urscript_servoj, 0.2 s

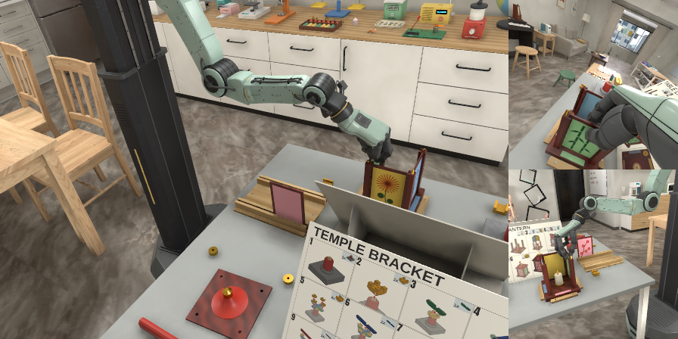R joints 10 20 80 12 -58 3, 739 -41 163, 12 22 -97, 98 -19 8, 0, tips 20 46 148, 31 64 150, 8 65 150, -13 51 67. Torso joints 766. Base. Camera 875 -981 824, -40 69 -60, 90 42 -11
servoj([0.1672, 0.3430, 1.4000, 0.2022, -1.0113, 0.0546])
rq_move(255)
set_thumb([0.020, 0.046, 0.148])
set_index([0.031, 0.064, 0.150])
set_middle([0.008, 0.065, 0.150])
set_ring([-0.013, 0.051, 0.067])
set_torso([0.766])
set_base([0.000, 0.000, 0.0000])

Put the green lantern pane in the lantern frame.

servoj([0.1662, 0.3391, 1.3774, 0.2032, -0.9797, 0.0507])
set_thumb([0.021, 0.052, 0.146])
set_index([0.030, 0.062, 0.149])
set_middle([0.008, 0.063, 0.148])
set_ring([-0.013, 0.052, 0.067])
